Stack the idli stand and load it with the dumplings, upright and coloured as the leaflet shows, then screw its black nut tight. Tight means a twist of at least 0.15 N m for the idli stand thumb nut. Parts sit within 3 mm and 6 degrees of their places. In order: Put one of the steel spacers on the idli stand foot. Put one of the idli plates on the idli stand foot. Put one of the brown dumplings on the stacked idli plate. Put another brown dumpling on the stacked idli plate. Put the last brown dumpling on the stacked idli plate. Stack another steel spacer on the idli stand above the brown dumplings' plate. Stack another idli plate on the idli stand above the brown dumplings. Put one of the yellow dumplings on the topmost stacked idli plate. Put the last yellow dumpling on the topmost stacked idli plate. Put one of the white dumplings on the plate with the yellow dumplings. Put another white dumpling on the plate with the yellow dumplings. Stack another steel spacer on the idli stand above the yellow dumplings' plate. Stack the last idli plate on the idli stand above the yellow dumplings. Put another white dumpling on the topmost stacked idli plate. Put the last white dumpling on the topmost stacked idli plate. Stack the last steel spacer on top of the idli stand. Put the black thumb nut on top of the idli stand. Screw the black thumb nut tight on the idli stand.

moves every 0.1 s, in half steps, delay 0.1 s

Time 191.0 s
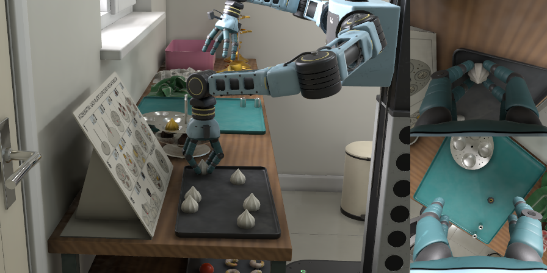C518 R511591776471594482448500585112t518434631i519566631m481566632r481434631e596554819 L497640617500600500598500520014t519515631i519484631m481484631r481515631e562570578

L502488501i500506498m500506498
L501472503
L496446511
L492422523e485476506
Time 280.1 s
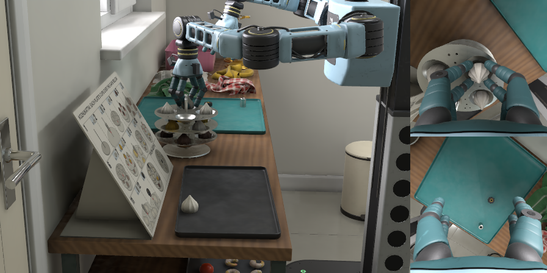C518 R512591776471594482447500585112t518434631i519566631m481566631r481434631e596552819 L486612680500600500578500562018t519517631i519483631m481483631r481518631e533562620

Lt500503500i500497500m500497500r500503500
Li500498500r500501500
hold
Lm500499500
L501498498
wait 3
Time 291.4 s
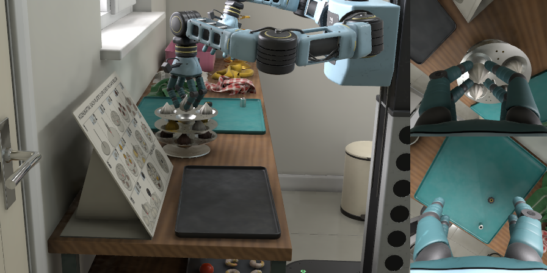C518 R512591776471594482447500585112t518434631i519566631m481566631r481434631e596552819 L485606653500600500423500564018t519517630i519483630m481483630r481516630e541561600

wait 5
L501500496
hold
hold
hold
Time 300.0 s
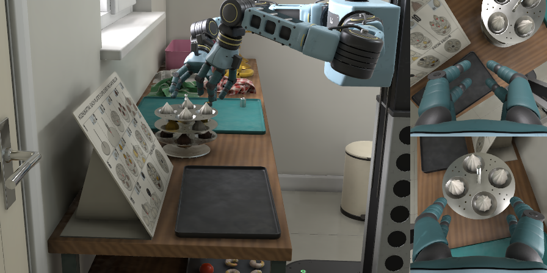C518 R490606686485577438403500523108t518438631i519562631m481562631r481438631e546558780 L503591621473594521562500578026t519521631i519479631m481479631r481521631e579556568

R499526483
R499514483
R500506487
R501502492
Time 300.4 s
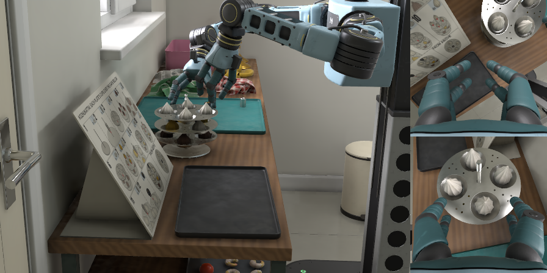C518 R489612684485577438403500523108t518438631i519562631m481562631r481438631e545561778 L502591621473594521562500578026t519521631i519479631m481479631r481521631e579556568

R501498496497502501500
R503498499497504501500
R504498499498506499500
R506498500500506500500m500499500
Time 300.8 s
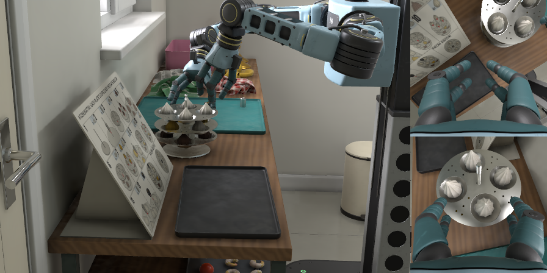C518 R489612682484576437403500524108t518438631i519562631m481563631r481438631e544561777 L502591621473594521562500578026t519521631i519479631m481479631r481521631e579556568

hold
hold
hold
hold
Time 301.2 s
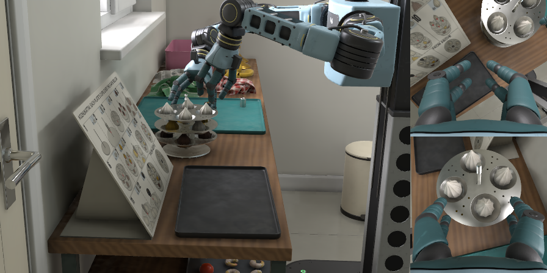C518 R490612682483577438403500526108t518438631i519562631m481562631r481438631e545560778 L502591621473594521562500578026t519521631i519479631m481479631r481521631e579556568

hold
R504500501500502500500
hold
R504500501500504500500m500499501
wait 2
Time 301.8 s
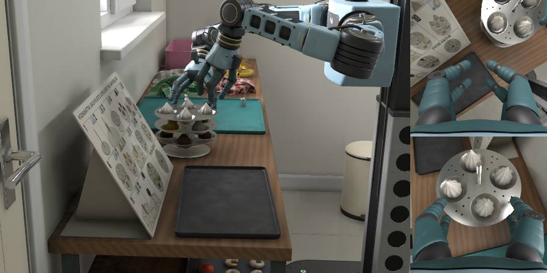C518 R490612682483577438404500527108t518438631i519562631m481562631r481438631e545560778 L502591621473594521562500578026t519521631i519479631m481479631r481521631e579556568

hold
R504498506
R505498510
R507496517m500499500
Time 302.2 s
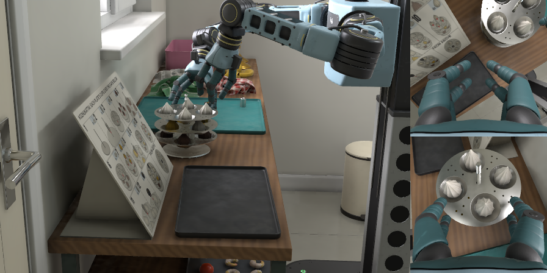C518 R490612682482577438404500528108t518438631i519562631m481562631r481438631e545560778 L502591621473594521562500578026t519521631i519479631m481479631r481521631e579556568

R509490522
R507468522m500500499
R507448517e506474515
R505450510m500501500
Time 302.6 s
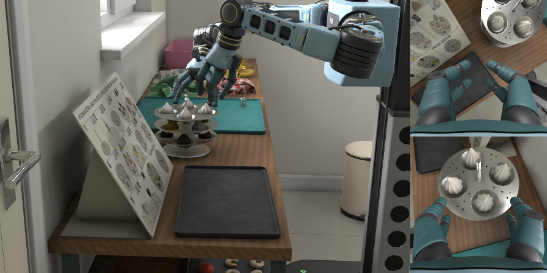C518 R491610685482577438404500528108t518438631i519562631m481561631r481438631e546560780 L502591621473594521562500578026t519521631i519479631m481479631r481521631e579556568

hold
hold
L501498503
hold
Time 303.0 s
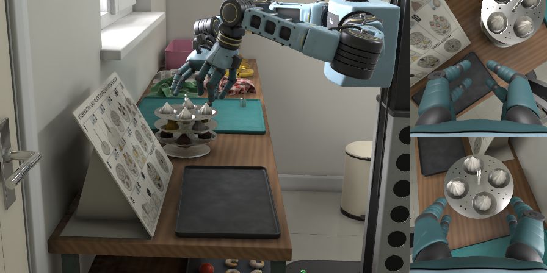C518 R491605686482577438404500528108t518438631i519562631m481562631r481438631e546556782 L503591621473594521562500578026t519521631i519479631m481479631r481521631e579556568

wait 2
R504488506
R508480513t500506500i500494500m500495500r500506500
R519474538497500501500t500512500i500488500m500489500r500512500
R531478565t500512500i500488500m500489500r500512500
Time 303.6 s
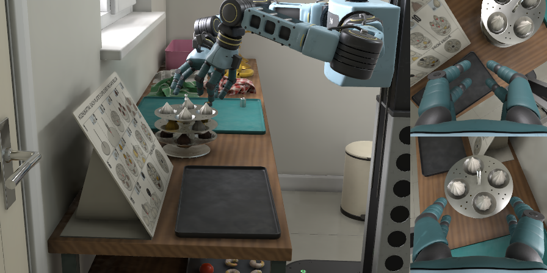C518 R491604686482577438404500528107t518438631i519562631m481562631r481438631e547556782 L502591621473594521562500578026t519521631i519479631m481479631r481521631e579556568

R542490595497500501500t500512500i500488500m500489500r500511500
R552504615497500501500t500512500i500488500m500490500r500511500e573508595
R556514627496500501500t500512500i500488500m500489500r500512500e587510597
R559520630t500512500i500488500m500490500r500511500
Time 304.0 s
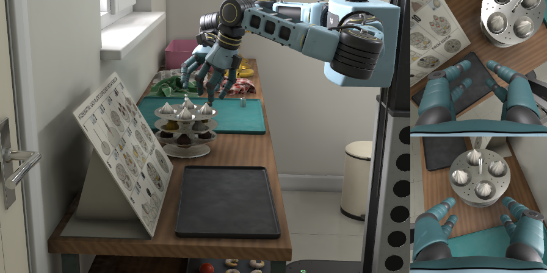C518 R495601696481576437404499528080t518452631i519548631m481550632r481451631e554556794 L502591621473594521562500578026t519521631i519479631m481479631r481521631e579556568

R561524631496500499500t500512500i500488500m500489500r500511500
R561528631496500499500t500512500i500488500m500489500r500512500
R559528630496500501500t500505500i500490500m500489500r500512500
R559528630t500505500i500495500m500489500r500505500
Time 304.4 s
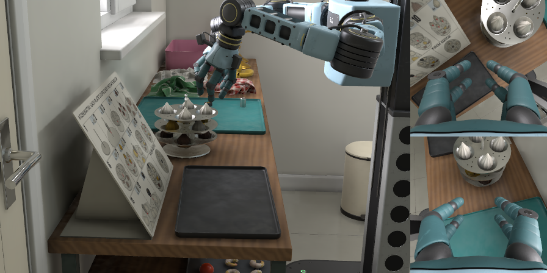C518 R504605718480574435404499529048t518469631i519533631m481537632r481465631e569558808 L502591621473594521562500578026t519521631i519479631m481479631r481521631e579556568

R561528631496500499500i500496500m500494500r500505500
R561528631496500499500t500502499m500498499
R560528633496502499500t500505499i500492498m500494498r500509498
R560528633497502501500t500501500i500499500m500498500r500502500
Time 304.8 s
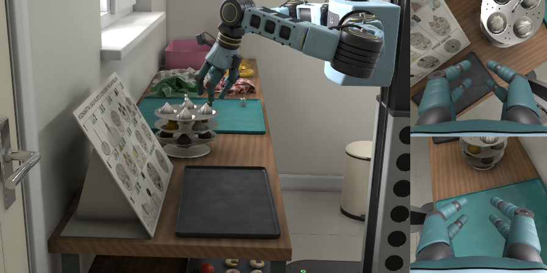C518 R513609739479572434404500529037t518474631i519527631m481528632r481472631e588560817 L502591621473594521562500578026t519521631i519479631m481479631r481521631e579556568

R560526633497502501500
R559526630497500501500t500498501
R559526630496500501500t500499500
R559528630e570490500
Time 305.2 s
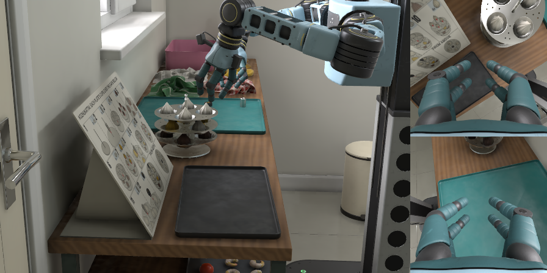C518 R521613759478571433405499530034t518475631i519525631m481526631r481475631e604558820 L502591621473594521562500578026t519521631i519479631m481479631r481521631e579556568

R558532628496500501500e560494497
R557536625e548498495 Le499496497
R552544613
R545552598498500499500
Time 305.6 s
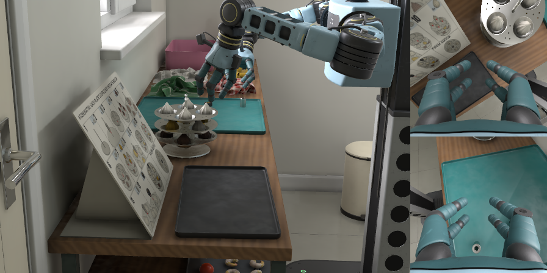C518 R529617779477569431405499531035t518474631i519526631m481526632r481474631e615556819 L502591621473594521562500578026t519521631i519479631m481479631r481521631e579557568

R534552569
R522546541
R513530519
R506516508
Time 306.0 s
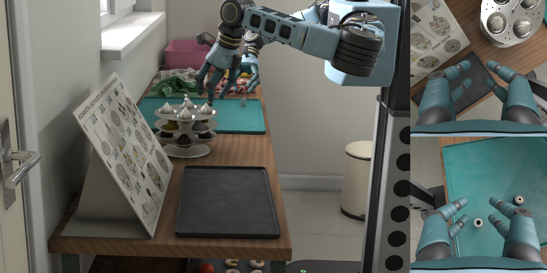C518 R535625791478568430405500531035t518474631i519526631m481526632r481474631e616557819 L502591621473594521562500578026t519521631i519479631m481479631r481521631e579556568

hold
hold
hold
hold
hold
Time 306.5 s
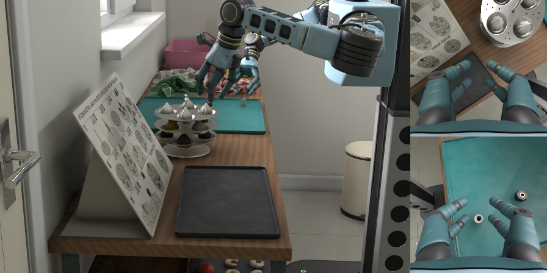C518 R535627792478568430405500531035t518474631i519526631m481526632r481474631e616557819 L502591621473594521562500578026t519521631i519479631m481479631r481521631e579556568

hold
hold
R501498496
hold
hold
R501500498
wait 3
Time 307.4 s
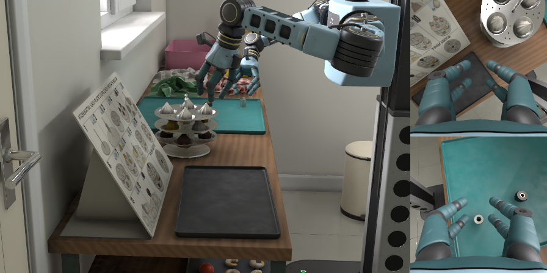C518 R535627792478568431405500531035t518474631i519526631m481526632r481474631e616557819 L502591621473594521562500578026t519521631i519479631m481479631r481521631e579556568

R501512498500502500500
R501524498
R501534498
R501536498499502502500t500506500i500494500m500493500r500507500
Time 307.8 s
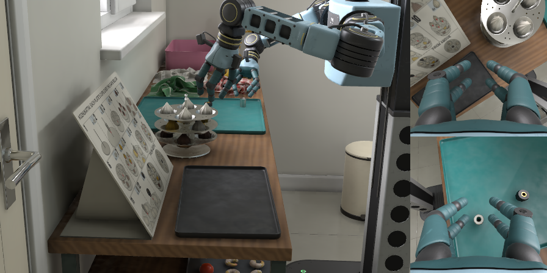C518 R535629792477568430405500531035t518474631i519526631m481526632r481474631e615557819 L502591621473594521562500578026t519521631i519479631m481479631r481521631e579556568

R503528499t500512500i500488500m500487500r500513500
R503518499i500488500m500487500
Rt500506500i500493499m500494499r500506499
Rt500502499i500494498m500493498r500506498
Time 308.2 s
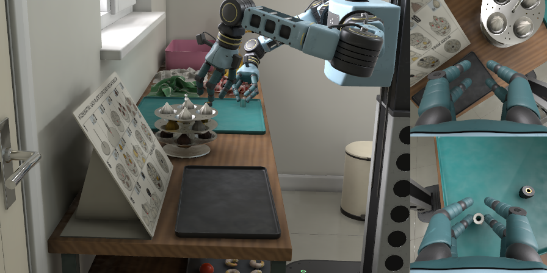C518 R535634792476568430405500532017t518484631i519517631m481517632r481483632e613558820 L502591621473594521562500578026t519521631i519479631m481479631r481521631e579556568

Rt500504498i500491496m500488495r500512495
Rt500508496i500487494m500483493r500517493
Rm500483493
Rt500504498
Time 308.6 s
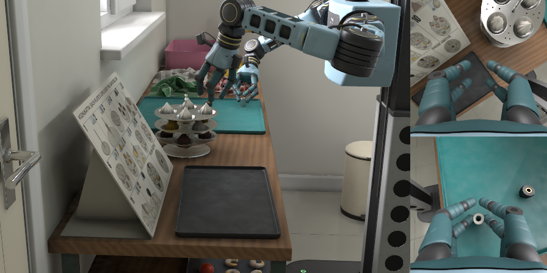C518 R535634792476568430405500532003t518489629i519508628m481516631r481484631e613558820 L502591621473594521562500578026t519521631i519479631m481479631r481521631e579556568

Rm500484493
Ri500497499
hold
R501492496
R498480493
R490464473
R481450449
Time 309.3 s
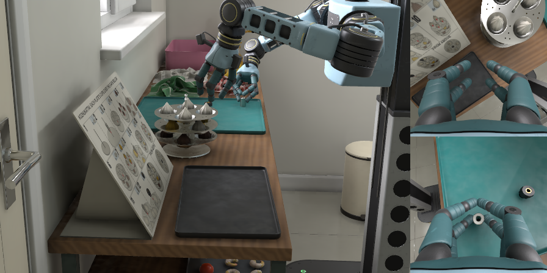C518 R535634792476568430405500532000t518491628i519505627m481515631r481484631e614558820 L502591621473594521562500578026t519521631i519479631m481479631r481521631e579556568

R470442420
R459442397
R453444383
R450450375
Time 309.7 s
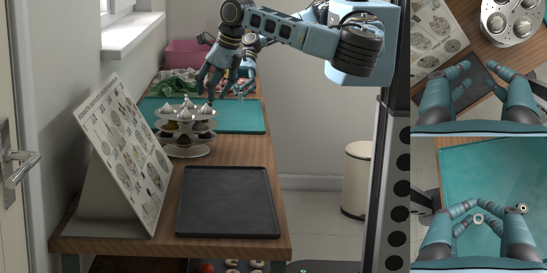C518 R531626782476568431405500532000t518491628i519504627m481515631r481484631e614557820 L502591621473594521562500578026t519521631i519479631m481479631r481521631e579556568

R450452373
R449454371
R449454371
R450454369
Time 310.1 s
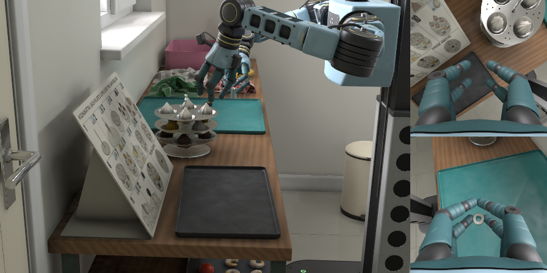C518 R523618762477568431405500532000t518491628i519504627m481515631r481484631e607558820 L502591621473594521562500578026t519521631i519479631m481479631r481521631e579556568

R450454369e408506490
R450454369e399504480
R449454371500500500500e391496473
R449456371e386496463
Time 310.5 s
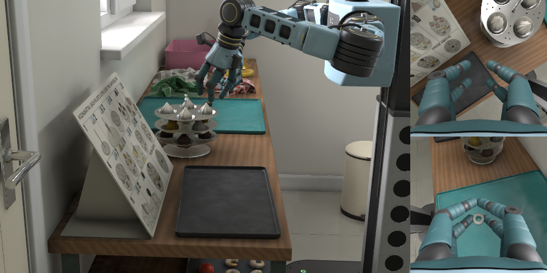C518 R515612742477568431405500532000t518491628i519504627m481515631r481484631e593560818 L502591621473594521562500578026t519521631i519479631m481479631r481521631e579556568

R449456371e388490458
R449456371e385484446
R449456371
R448456373
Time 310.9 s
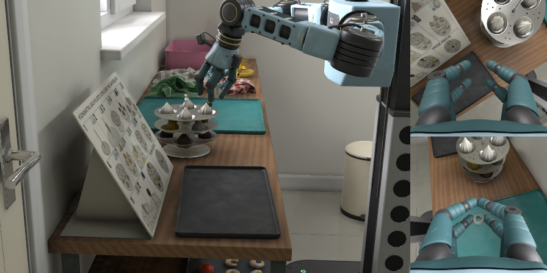C518 R507605722478569431405501531000t518491628i519504627m481515631r481484631e576559812 L502591621473594521562500578026t519521631i519479631m481479631r481521631e579556568

R449456371
R449454371
R449454371
R448454373e415476395
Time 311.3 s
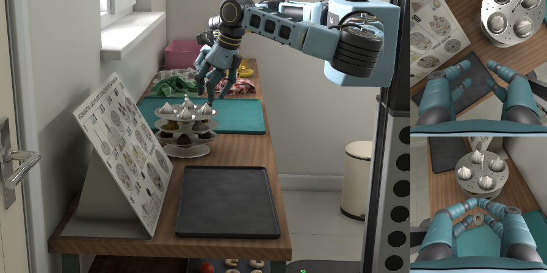C518 R499599702478569431405501531000t518491628i519504627m481515631r481484631e559556800 L502591621473594521562500578026t519521631i519479631m481479631r481521631e579556568

R448458373e422474387
R448460373e434474384 L504498501
R453464378
R456472388
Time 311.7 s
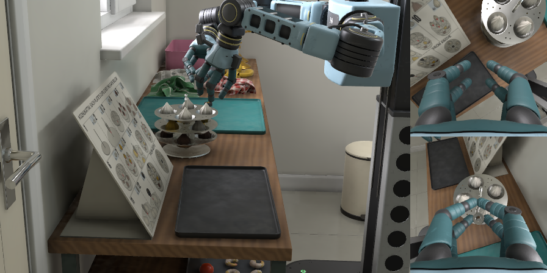C518 R492593684478569431405501531000t518491628i519504627m481515631r481484631e547552783 L502591621473594521562500578026t519521631i519479631m481479631r481521631e579555568

R465484410
R474498438
R486504466
hold
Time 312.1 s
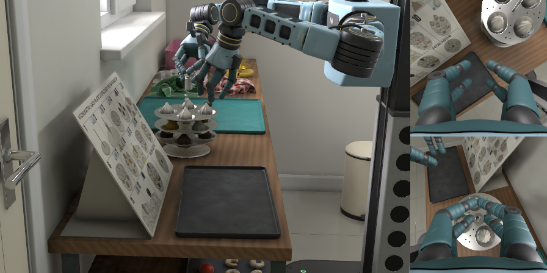C518 R486589666478569431405501531000t518491628i519504627m481515631r481484631e541551768 L503591621473594521562500578026t519521631i519479631m481479631r481521631e579556568

hold
hold
R502500501
hold
hold
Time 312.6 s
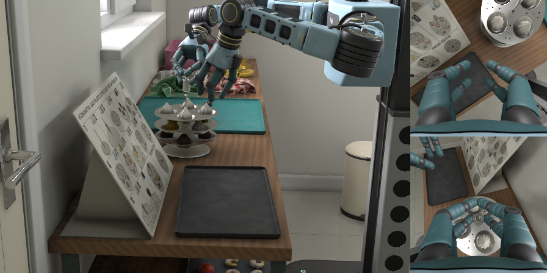C518 R484590664477568431405500532000t518491628i519504627m481515631r481484631e541551766 L503591621473594521562500578026t519521631i519479631m481479631r481521631e579556568

hold
hold
hold
R502498505
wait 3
R503498503
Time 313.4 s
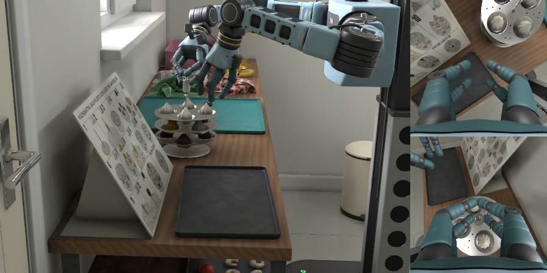C518 R484590664477568431405500532000t518491628i519504627m481515631r481484631e541551766 L503591621473594521562500578026t519521631i519479631m481479631r481521631e579556568

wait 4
R502500501
R502504501
R502508501
R504510501
R504512501
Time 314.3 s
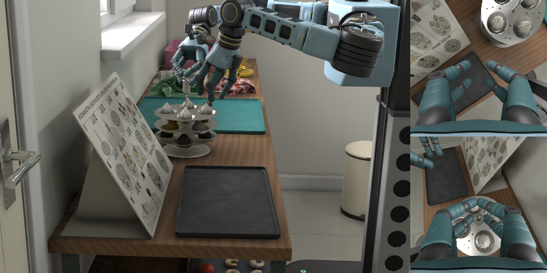C518 R484590664477568431405500532000t518491628i519504627m481515631r481484631e541552766 L503591621473594521562500578026t519521631i519479631m481479631r481521631e579556568

R504512501
R504512501
R504512501
hold
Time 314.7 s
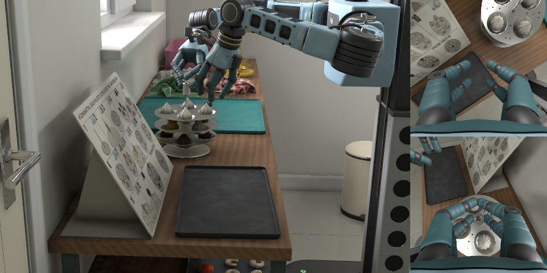C518 R484592664477568431405500532000t518491628i519504627m481515631r481484631e541553766 L503591621473594521562500578026t519521631i519479631m481479631r481521631e579556568

hold
hold
hold
R501508503
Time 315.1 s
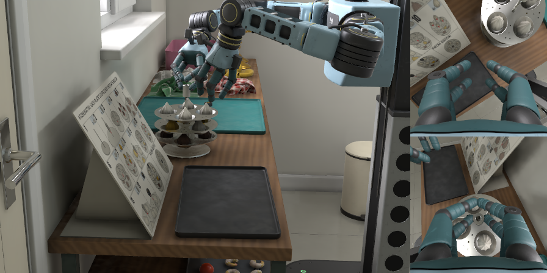C518 R485594664477568431405500532000t518491628i519504627m481515631r481484631e541553766 L503591621473594521562500578026t519521631i519479631m481479631r481521631e579556568

R501522503
R501542503e501516498
R501556503
R503556503
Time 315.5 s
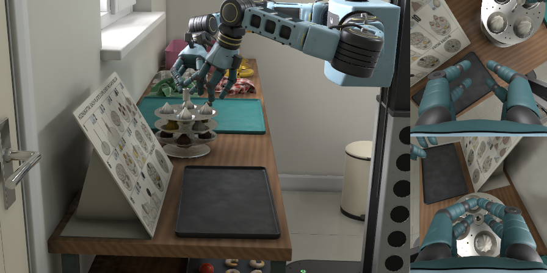C518 R484596664477568431405500532000t518491628i519504627m481515631r481484631e541555766 L503591621473594521562500578026t519521631i519479631m481479631r481521631e579556568

R504544501
R504528501
Ri500498499
Rt500497501i500503501m500490496r500510496
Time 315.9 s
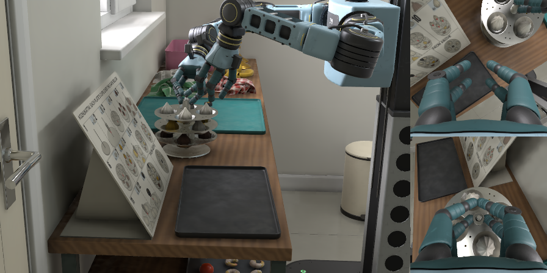C518 R484605664477568431405500532000t518491628i519504627m481515631r481484631e541558765 L503591621473594521562500578026t519521631i519479631m481479631r481521631e579556568

Rt500489503i500513504m500502499r500499499
Rt500484503i500520504m500509500r500491500
Rt500486502i500519503m500510500r500489500
Rm500510500r500490500
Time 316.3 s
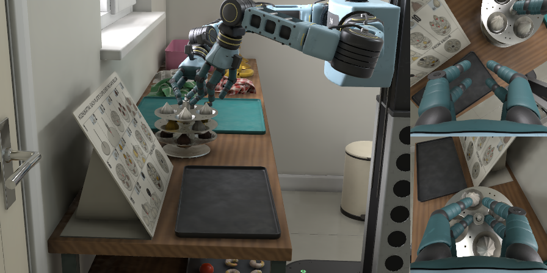C518 R484605664477568431405500532015t518482630i519514629m481518631r481482631e541558765 L503591621473594521562500578026t519521631i519479631m481479631r481521631e579556568

Ri500506501m500505500r500495500
Rr500499500
hold
Rm500499500
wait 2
R506492513
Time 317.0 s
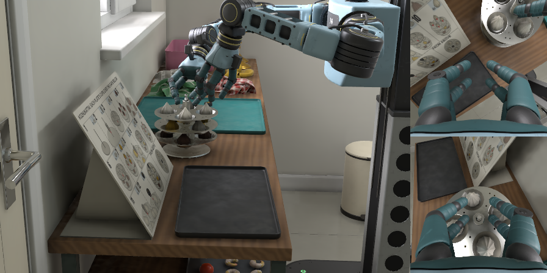C518 R484605664477568431405500532036t518474631i519526631m481526631r481474631e541558765 L503591621473594521562500578026t519521631i519479631m481479631r481521631e579556568

R510486527t500504500i500496500m500496500r500504500
R518474553500498500500t500503500i500494499m500495499r500505499
R526468579504496501500t500503500i500496500m500497500r500504500
R528476605510488501500t500503500i500494499m500495499r500505499e529488582
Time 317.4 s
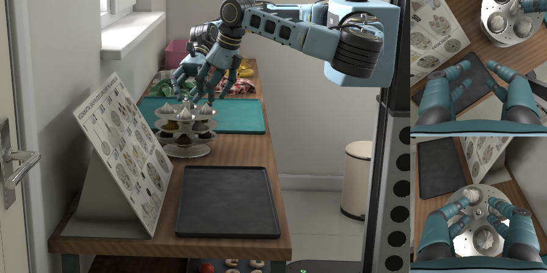C518 R486603669477568431405500531029t518477631i519523631m481523631r481477631e541557769 L503591621473594521562500578026t519521631i519479631m481479631r481521631e579556568

R528492624518480502500t500499500i500500501m500501500r500499500e534490579 Le497498501
R526506636525472502500t500504499i500494498m500494499r500506499e537494576
R524514639528466503500t500499500i500502500m500501501r500499501e535496565
R523518643530464504500i500502500
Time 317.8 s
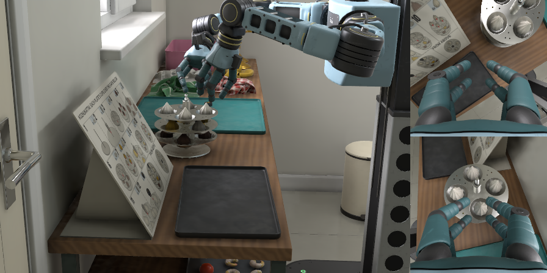C518 R489601687482574435403495522024t518479630i519519631m481520630r481480630e546555781 L503591621473594521562500578026t519521631i519479631m481479631r481521631e580555568

R523518643532464505500t500499501
R524520646533464503500
R525520644533464503500
R525520644533464503500e535492541
